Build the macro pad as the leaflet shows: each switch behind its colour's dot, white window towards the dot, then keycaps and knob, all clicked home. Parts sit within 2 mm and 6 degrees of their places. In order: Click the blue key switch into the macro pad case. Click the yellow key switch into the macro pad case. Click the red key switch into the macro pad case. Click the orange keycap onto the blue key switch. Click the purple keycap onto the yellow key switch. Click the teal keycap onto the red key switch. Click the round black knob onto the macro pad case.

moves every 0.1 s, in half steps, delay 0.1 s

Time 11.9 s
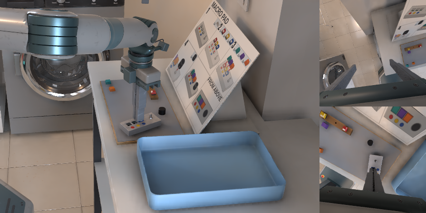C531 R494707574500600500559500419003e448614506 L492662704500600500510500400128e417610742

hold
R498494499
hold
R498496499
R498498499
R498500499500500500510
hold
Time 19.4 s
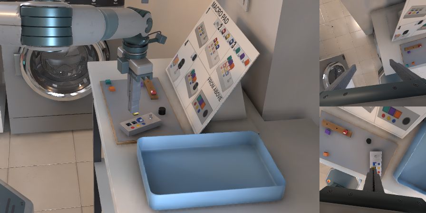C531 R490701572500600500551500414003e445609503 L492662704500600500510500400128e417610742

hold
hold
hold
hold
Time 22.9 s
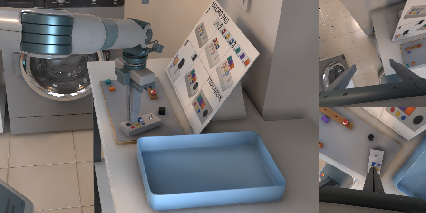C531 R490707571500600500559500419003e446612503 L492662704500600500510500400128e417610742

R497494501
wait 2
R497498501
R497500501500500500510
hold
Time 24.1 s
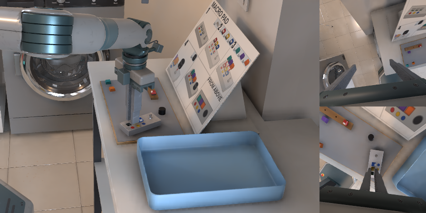C531 R490707571500600500559500419013e446612503 L492662704500600500510500400128e417609742

R500468507
R504460519500504500500
R512462547500522500500
R519474571500544500500
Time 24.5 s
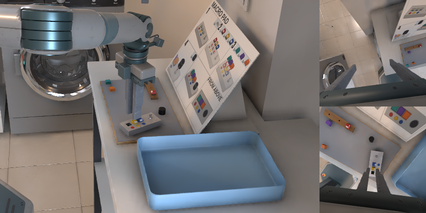C531 R490703572500600500558500418023e446610503 L492662704500600500510500400128e417609742

R524486592500572500500e537488591
R527494599500594500500
R529496602499606497500
R527498601499612497500
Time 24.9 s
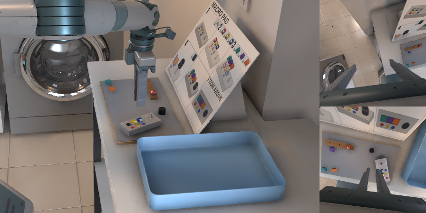C531 R495700587499600500521500402023e450608516 L492662704500600500510500400128e417610742

R527498601499614497500
R527498601501614498500
R529498602501614498500e520502616
R527500599501614498500e516504615
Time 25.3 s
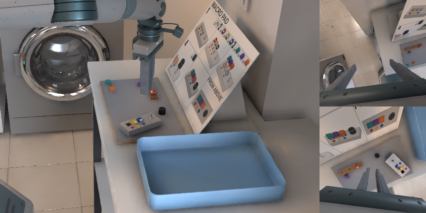C531 R499700604500600500458499409023e455607533 L492662704500600500510500400128e417609742

R525506587501614498500e511508604
R520514570501612498500e507510589
R513518545501594498500e504514561
R505518525501574498500e503512541
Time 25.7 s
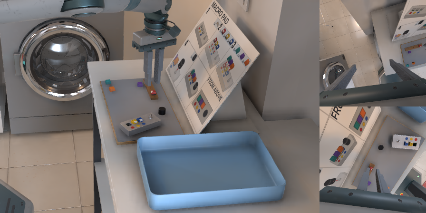C531 R503702618500600500412500452023e457607550 L492662704500600500510500400128e417610742

R502512508501544498500
hold
R498500499500508500500
hold
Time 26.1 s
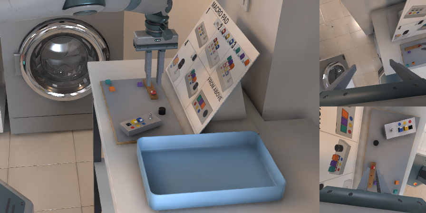C531 R504704620500600500403500476023e457608554 L492662704500600500510500400128e417610742

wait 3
R498498496
hold
R496498495
R498498496
R498498496
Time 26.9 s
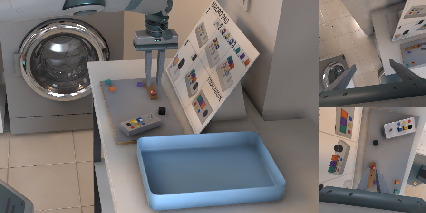C531 R504704620500600500403500476023e457608554 L492662704500600500510500400128e417610742

hold
hold
R498506499500500500490
R498512499
R498520499
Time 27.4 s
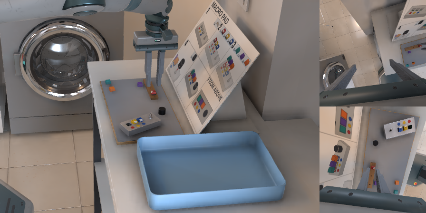C531 R504705620500600500403500476023e457608554 L492662704500600500510500400128e417610742

R499522497
R499520497
R498514499
hold
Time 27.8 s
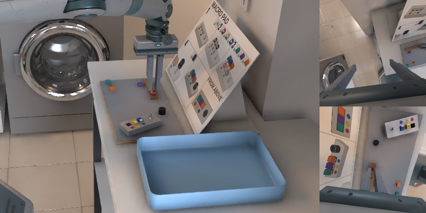C531 R504708620500600500403500476013e457610555 L492662704500600500510500400128e417610742

hold
hold
R497498498501500498488
hold
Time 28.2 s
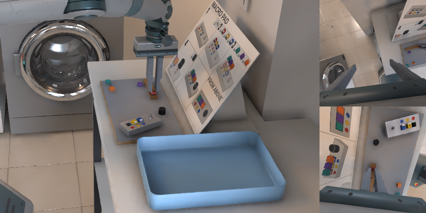C531 R504709620500600500403500476002e457611555 L492662704500600500510500400128e417610742

hold
hold
hold
hold
R497490498
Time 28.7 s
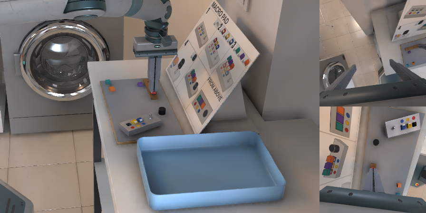C531 R504709620501600500403501476003e457610554 L492662704500600500510500400128e417610742

R498480496
R495462489
R492452480500496500500
R483454454500478500500
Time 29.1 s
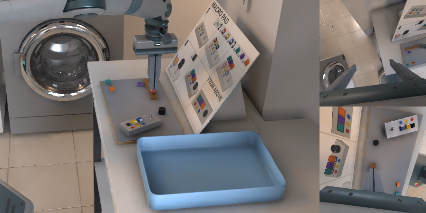C531 R504707619500600500403500476003e457609554 L492662704500600500510500400128e417610742

R474464429499456502500
R467480407499428502500
R462490396499408502500
R459494394501394503500
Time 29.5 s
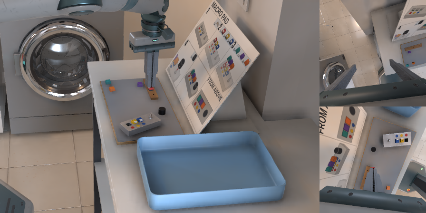C531 R501701610501600500410500457003e456604543 L492662704500600500510500400128e417610742

R459496394502388501500
R459498394500386500500
R460500392500386500500e471508398
R462498394499386502500
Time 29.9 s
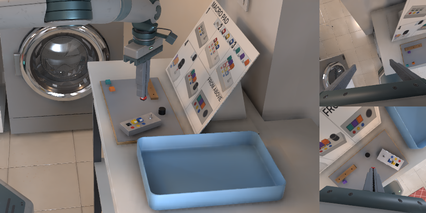C531 R495700593500600500451500413003e452604524 L492662704500600500510500400128e417610742

R462498396499386502500
R464500407499386502500
R469502421500388500500
R478504441500406500500
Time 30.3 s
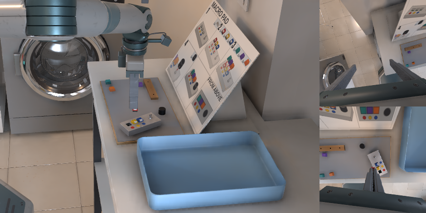C531 R489700576500600500514500401003e446606507 L492662704500600500510500400128e417609742

R484506463500428500500e484510467
R490506479499456502500
hold
hold
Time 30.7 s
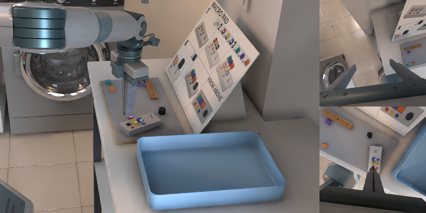C531 R486701568500600500556500417003e443608499 L492662704500600500510500400128e417610742

R498498499
hold
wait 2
R498498499501498498500
R499498502
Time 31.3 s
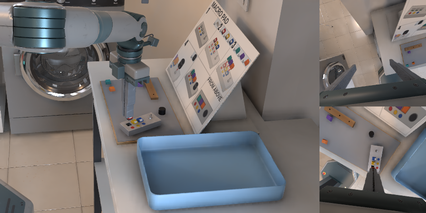C531 R486702568500600500559500419003e443608499 L492662704500600500510500400128e417610742

hold
R499498502500500500500
hold
hold
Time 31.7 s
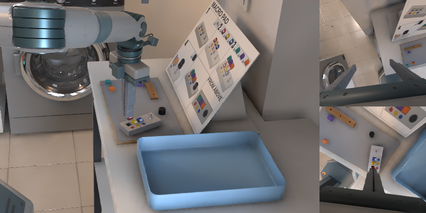C531 R486701568500600500559500419003e443608499 L492662704500600500510500400128e417610742

hold
R496508499
R496516499
R496520499
R497520501
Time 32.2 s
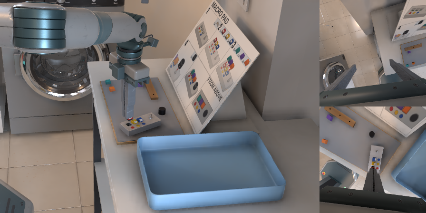C531 R486703568500600500559500419003e443608499 L492662704500600500510500400128e417610742

R498516499
R498512499
R498508499
R498508499
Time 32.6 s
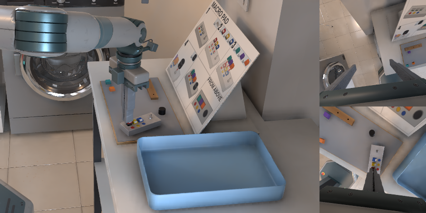C531 R486706568500600500559500419003e444610500 L492662704500600500510500400128e417610742

hold
hold
hold
hold
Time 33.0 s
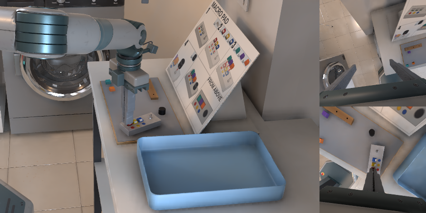C531 R486707568500600500559500419003e444611500 L492662704500600500510500400128e417610742

R497504501
R497510501
R497516501
R498520499
hold
R498518499
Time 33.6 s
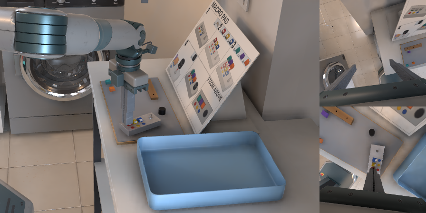C531 R486707568501600500559500419003e444611500 L491662704500600500510500400128e417610742

R498508499
R498498499
R498496499
R498494499
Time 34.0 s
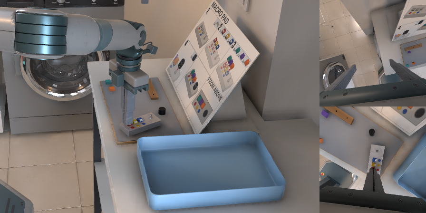C531 R486707568500600500559500419003e444611500 L492662704500600500510500400128e417610742

hold
hold
R497494501
hold
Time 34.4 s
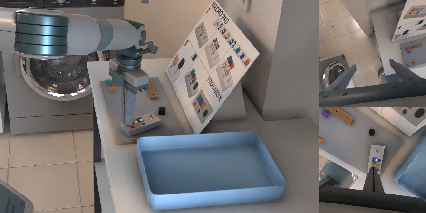C531 R486707568500600500559500419003e444611500 L492662704500600500510500400128e417610742

hold
R497498501
R497500501500500500510
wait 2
R498500499
